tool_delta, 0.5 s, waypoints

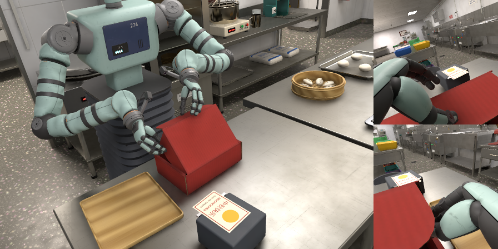R -121 477 716, 75 64 -18, -20 -4 -98, 5, tips 15 27 105, 18 47 107, 3 41 105. L -38 405 797, -27 78 -57, -57 34 74, 49, tips 14 -9 105, 18 -70 105, 4 -70 105. Base. Camera 591, -5 49 87, 99 10 0

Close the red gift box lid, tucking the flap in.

R499500501501499500502t500498500i500502500m500502500 L499500501500500500503t498503500i500500499m500499500
